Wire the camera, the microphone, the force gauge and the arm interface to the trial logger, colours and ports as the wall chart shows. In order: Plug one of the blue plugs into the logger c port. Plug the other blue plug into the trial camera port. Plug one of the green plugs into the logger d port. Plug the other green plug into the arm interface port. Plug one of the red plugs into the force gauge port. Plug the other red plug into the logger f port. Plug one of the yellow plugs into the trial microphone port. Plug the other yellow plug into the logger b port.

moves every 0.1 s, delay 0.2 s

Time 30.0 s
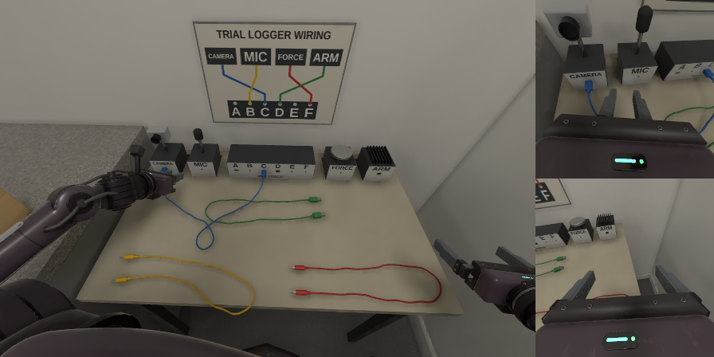C547 R599611306513549586599500485110e573614183 L430628375527558577594500467029e374584255 E517547

L549501494500519500500e500493528
L549501495500519500500
L548501495500518499500
L547501494500518499500
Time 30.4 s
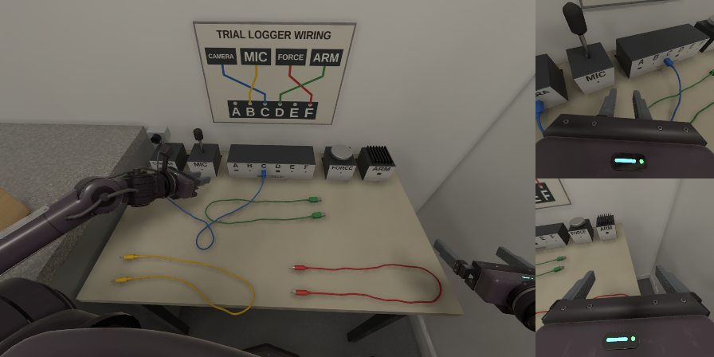C547 R599611306513549586599500485110e573614183 L451629373547558567582500442029e374580268 E517547

L547502493500518500500e516519525
L547501494500518500500e522527524
L549501493500519500500
L549501493501519500500
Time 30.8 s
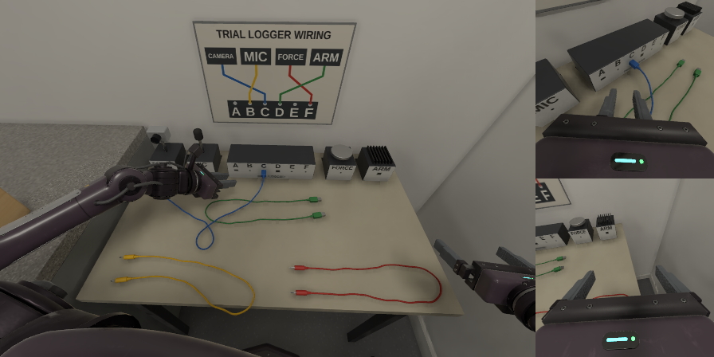C547 R599611306513549586599500485110e573614183 L472630370563558551563500422029e380586279 E517547

L548501493500519500500
L546501493500518500500
L546501493500518500500
L547502493500518500500
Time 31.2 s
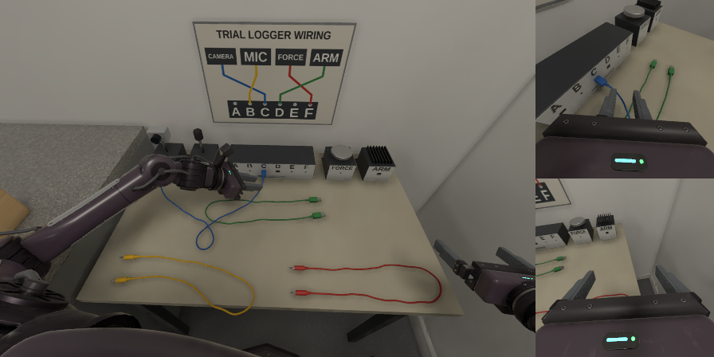C547 R599611305513549586599500485110e573614183 L493631368575558532539500408029e393595291 E517547

L546503493500517500500
L541506494500515500500
L533508496500511500500
L521507497500506500500
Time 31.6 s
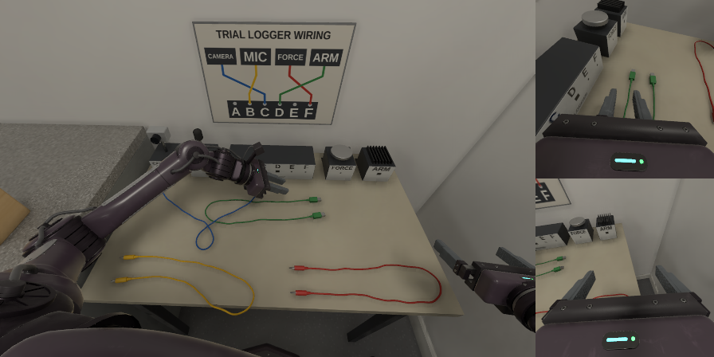C547 R599611305513549586599500485110e572614182 L513633365581558511513500401029e409597304 E517547

L511505498
L504503499
hold
hold
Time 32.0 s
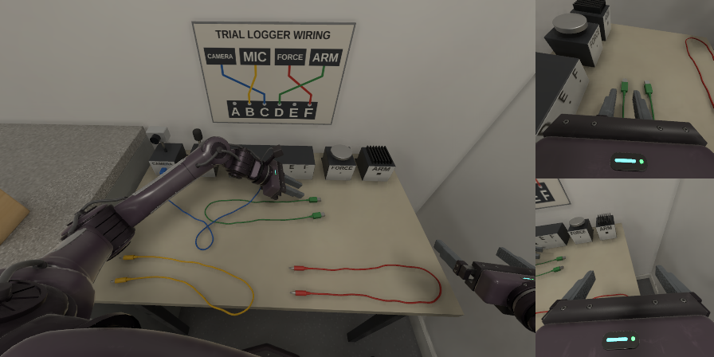C547 R599611305513549586599500485110e572614182 L522636364582558504505500400029e415598307 E517547

hold
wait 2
L498500500
Le503503500
hold
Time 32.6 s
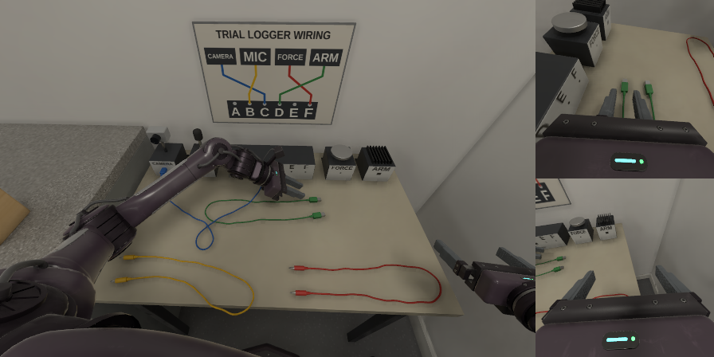C547 R599611305513549586599500485110e572614182 L522637364582558504505500400029e415598307 E517547

hold
hold
L508505499
L516511499
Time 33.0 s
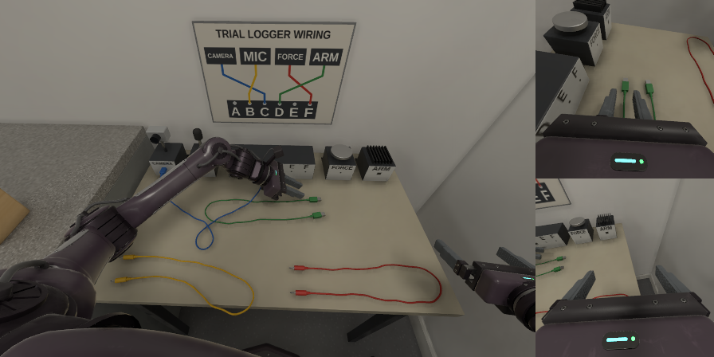C547 R599610305513549586599500485110e572614182 L522637365582558504505500400029e415599306 E517547

L521515499
L522516500
L516516500
L509512500
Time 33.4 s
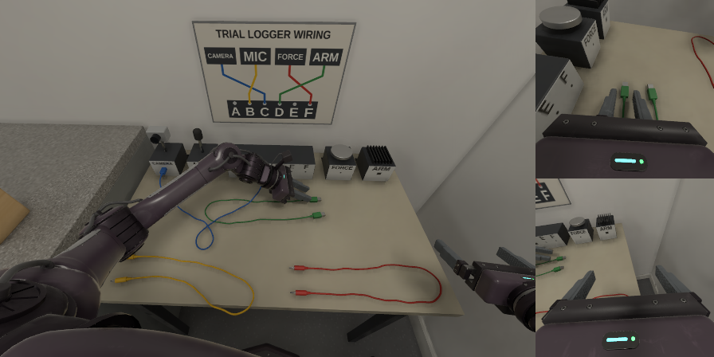C547 R599611305513549586599500485110e572614182 L530643365582558504505500400029e422601308 E517547

L504506499
hold
hold
L499499499500500500471
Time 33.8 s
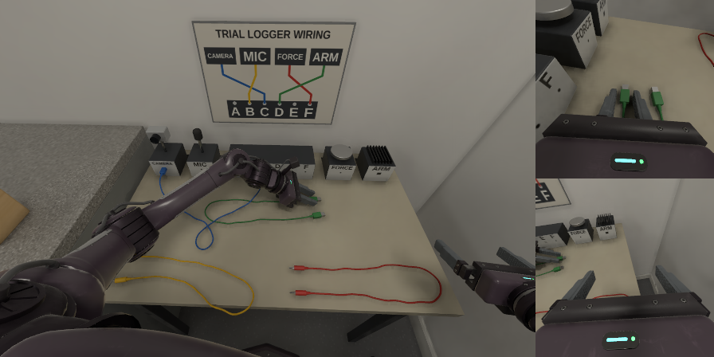C547 R599610305513549586599500485110e572614182 L533646365582558504505500400029e425601308 E517547

hold
hold
hold
hold
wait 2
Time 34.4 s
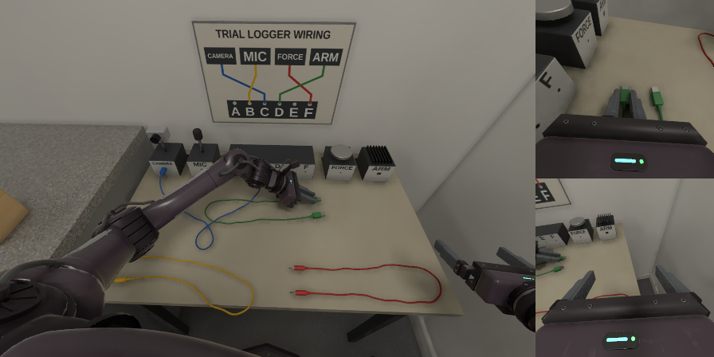C547 R599611305513549586599500485110e572614182 L533646365582558504505500400016e425601308 E517547

hold
L499487499
L499474500500499500500
L496465501500495500500
L493464500500490500500
L490476501500486499500
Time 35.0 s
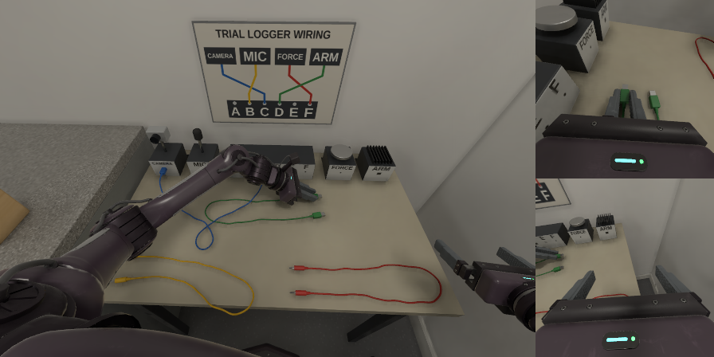C547 R599611305513549586599500485110e572614182 L533639365581558506507500400016e422600308 E517547

L489491502500483499500e487511484
L488499502500482500500e489513482
L488500502500481500500
L488500502500481500500
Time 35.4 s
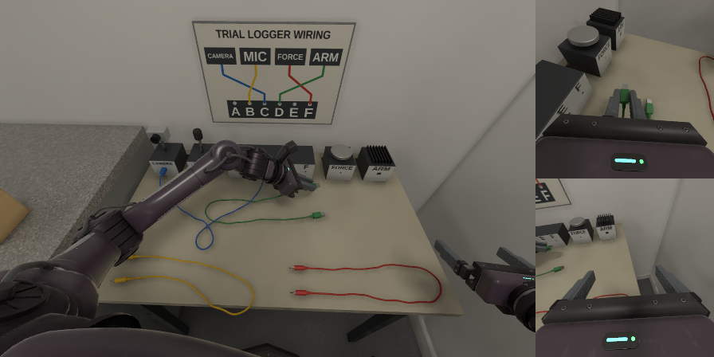C547 R599610305513549586599500485110e572614183 L529631366578558524529500404016e416603302 E517547

L487500502500481500500
L486500502501481500500
L487500501501482500500
L487500501500482500500
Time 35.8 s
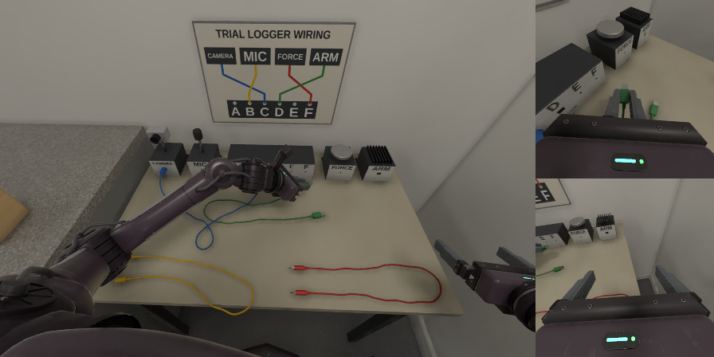C547 R599610305513549586599500485110e573614183 L523631367568558545555500417016e411606296 E517547

L486500502500481500500
L486500501500481500500
L487499501500482500500
L486500501500482500500
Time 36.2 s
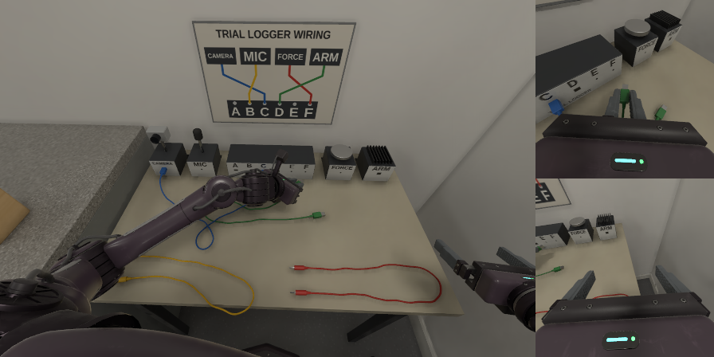C547 R599610305513549586599500485110e573614183 L517631368553558562576500435016e410609292 E517547

L486499500501481500500
L486499500501481500500
L485500500500481500500
L485500500500481500500
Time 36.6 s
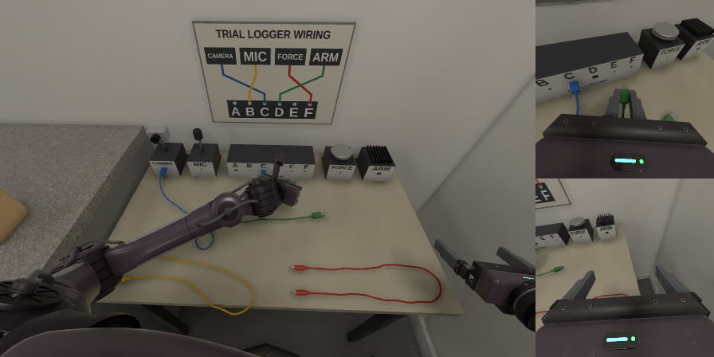C547 R599610305513549586599500485110e573614183 L512631369534558574591500459016e410608294 E517547

L485501501500482500500
L486505507500483500500
L489510514500486500500
L494512520500492500500
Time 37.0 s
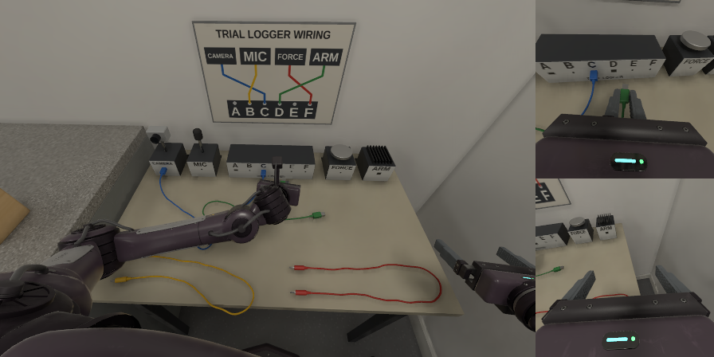C547 R599610305513549586599500485110e573614183 L505632370512558581599500485016e413601304 E517547

L499512523
L500507519
L499502512
L499499506
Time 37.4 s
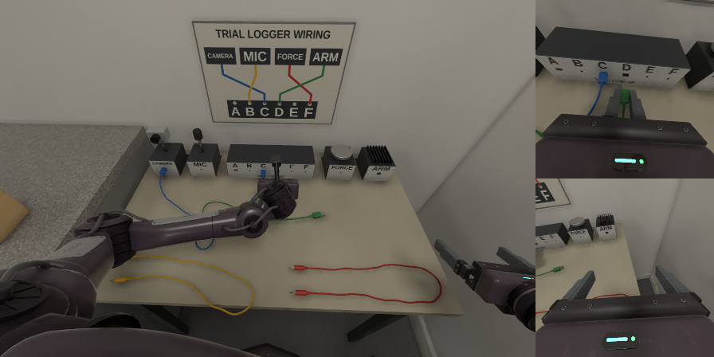C547 R599610305513549586599500485110e572614183 L503638379503558581600500496016e418603304 E517547

L500499502
hold
hold
hold
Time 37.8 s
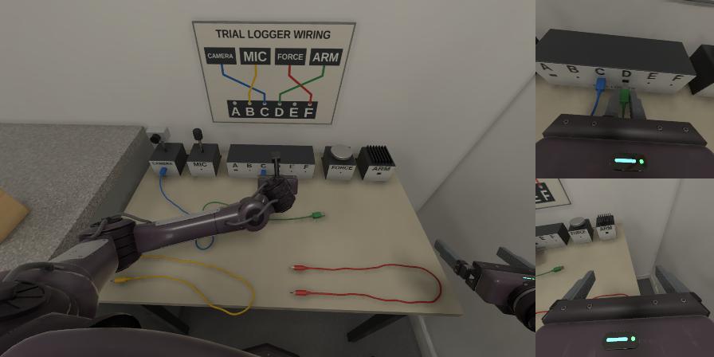C547 R599610305513549586599500485110e572614183 L503638381504558581600500496016e418603304 E517547

L499499502500499500500
L500499504e507503500
L500499506e507504499
L499499506e505503499
L499498507e505502500
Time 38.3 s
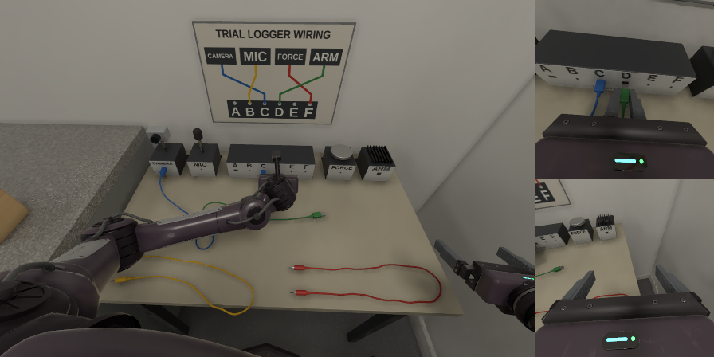C547 R599611305513549586599500485110e572614183 L504638383503558581600500496016e420604303 E517547

L500498509501500500500e506502500
L500498511
L500497511
L500496510
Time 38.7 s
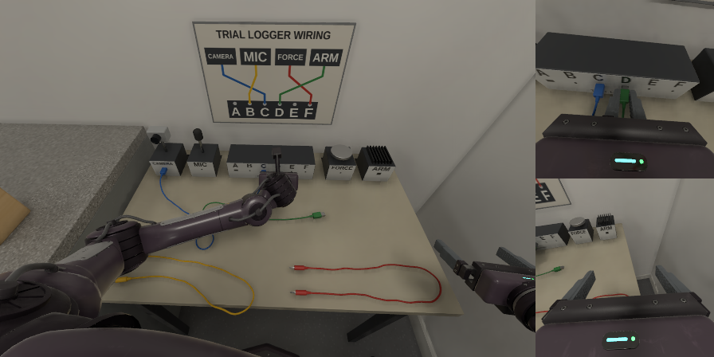C547 R599611306513549586599500485110e572614183 L504638386502558581600501497016e422606303 E517547

hold
L500497501
L499498498
L500499497
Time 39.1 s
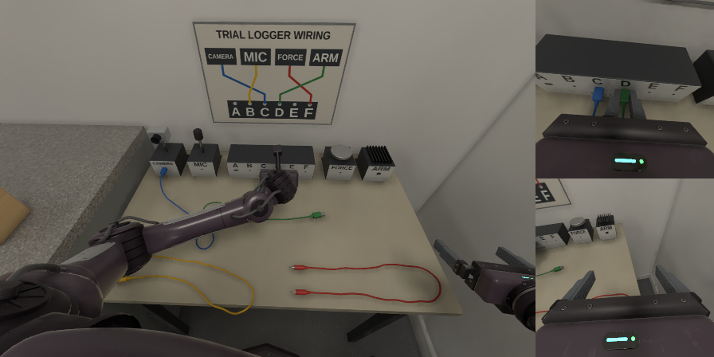C547 R599611306513549586599500485110e573614183 L504638387502559581600501497016e422606303 E517547

hold
hold
hold
hold
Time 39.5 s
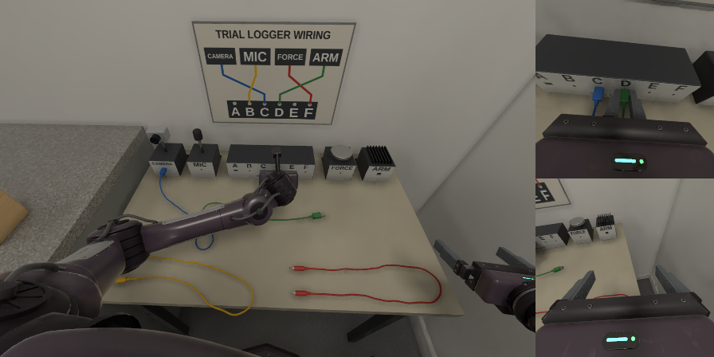C547 R599611305513549586599500485110e572614182 L504638386502558582600500497016e421605303 E517547

Re491510512
Re481519523
Re477521529
Re477518531
Re478515532
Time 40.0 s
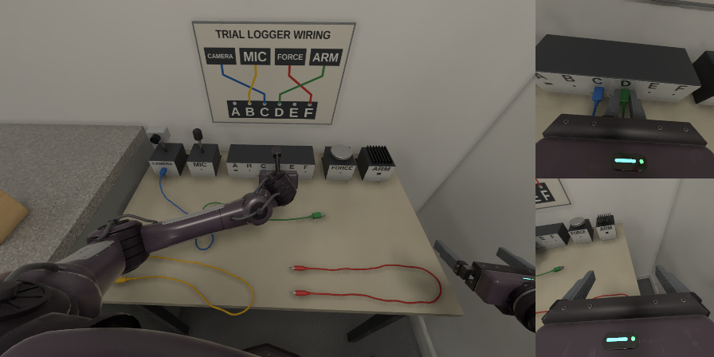C547 R599611305513549586599500485110e565620190 L504638386502558582600500497016e421605303 E517547

Re481513531
Re489508521
hold
hold
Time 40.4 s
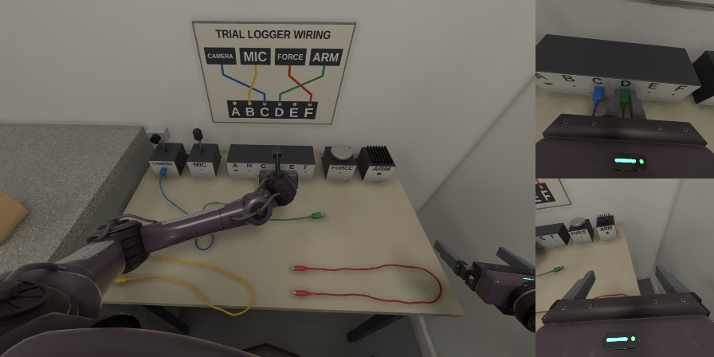C547 R599610305513549586599500485110e556625201 L504638386502557582600500497016e421605303 E517547

L500499497500500500513
hold
hold
hold
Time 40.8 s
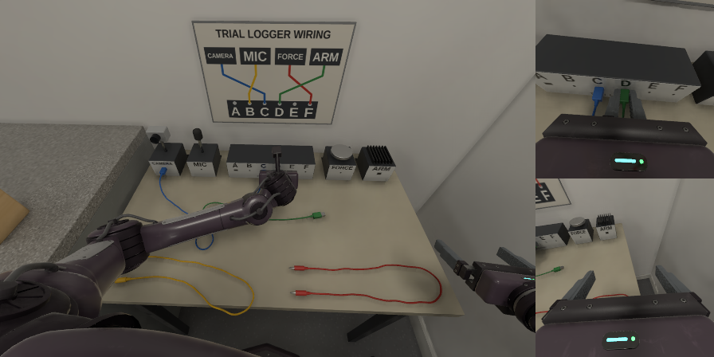C547 R599610305513549586599500485110e556625201 L504638386502557582600500497016e421605303 E517547

R499499500 L499499498
R497496506499500500500e513498500 L499496491
R494493513e528495499 L498491481
R490489520498499500500e544492503 L497481472
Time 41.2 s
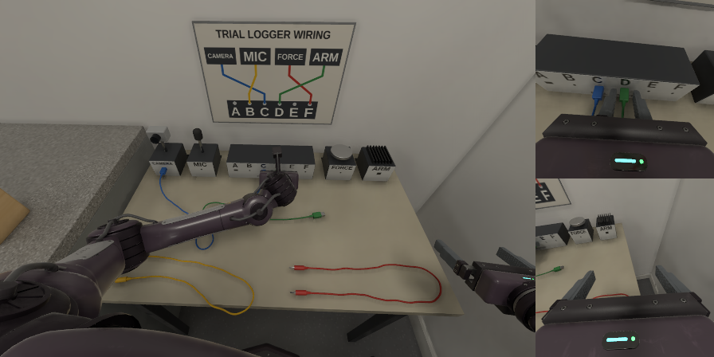C547 R599610306513550586599500485110e559625202 L504638385502558582600500497029e421604303 E517547

R487485526497499500500e558486511 L495472468500501500500
R486484528497499500500e564479518 L483471470501504500500
R487486526497500501500e560475521 L469477475501507500500
R490489519498500500500e546476519 L464482481502508500500
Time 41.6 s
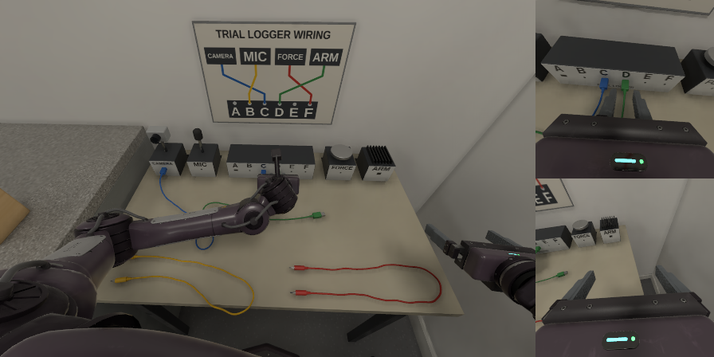C547 R594606316512553584599499486110e581619205 L502629373504557582600500495029e411599304 E517547

R493492511e529482512 L466487486502508500500e463505458
R495494507499499500500e520486509 L469489488502508500500e469508452
Re511491507 L469489488502507499500e475509447
R500500499500500500500 L500500499500500500500e502502500
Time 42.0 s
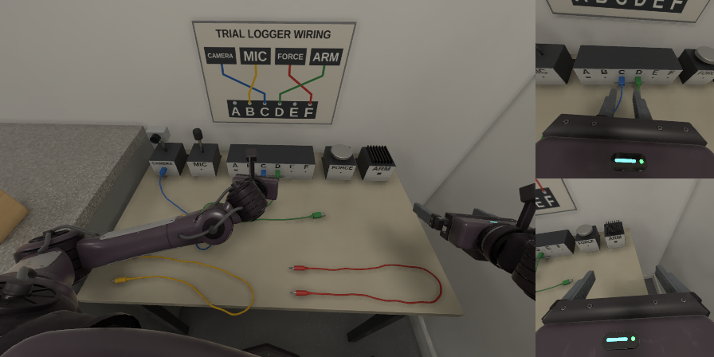C547 R591601324512555582599499486110e597610211 L488621366514555582599500483029e395601286 E517547

R501502500 Le512498524
L508501506
hold
hold
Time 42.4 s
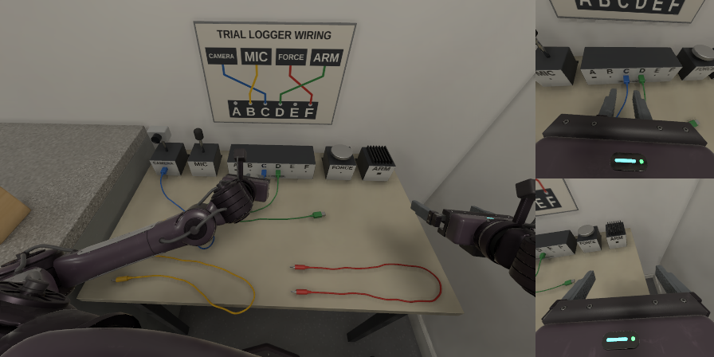C547 R591602324512556582599499486110e597610211 L486621365516555582598500481029e395601286 E517547

hold
B495501505
B483504519
B468507537
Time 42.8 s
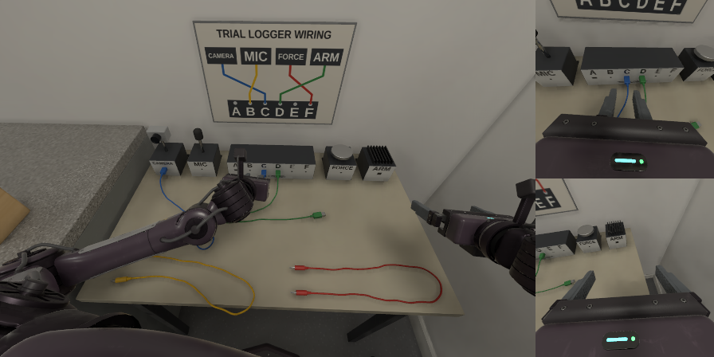C547 R591602324511556582599500486110e597610211 L486621365515555582598500481029e395601285 E517547

B456510551
B450511558
B451510557
B458509549
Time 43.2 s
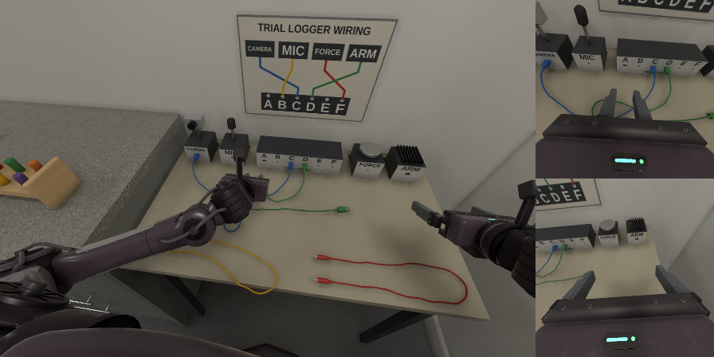C547 R590601323512556582599499487110e597610210 L486621365515555582598500481029e394600286 E517547

B470506535
B486503518
hold
hold
